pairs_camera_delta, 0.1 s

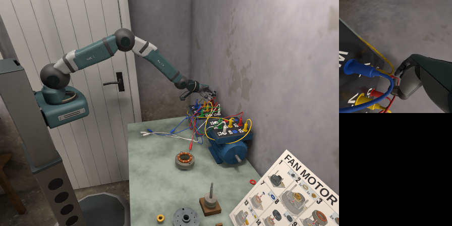R 264 -79 1156, 76 65 -2, 46 -52 72, 4, tips 17 33 106, 18 60 108, 6 44 74. Base. Camera 657, -3 -87 -49

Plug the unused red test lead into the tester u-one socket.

position x=+2 y=+0 z=-1 rotation rx=+0.0 ry=-0.1 rz=+0.0 grip=-4 thumb thumb_x=+0 thumb_y=+1 thumb_z=+0 index index_x=+1 index_y=-5 index_z=+0 middle middle_x=+0 middle_y=+0 middle_z=+0 | base forward=+0 left=+0 turn_left=+0.0
